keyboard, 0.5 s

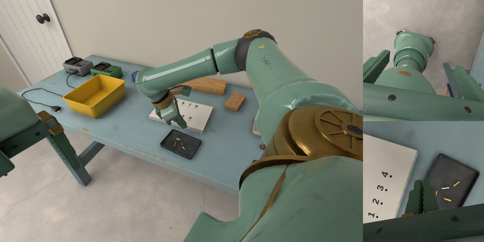R 6 459 488, 48 87 8, 16 0 -99, 4. L -192 219 106, 0 100 0, 57 0 82, 110. Camera 525, 0 67 74, 100 0 0

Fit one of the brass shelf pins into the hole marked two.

R> a12 r1 w45 k4 j20 x4
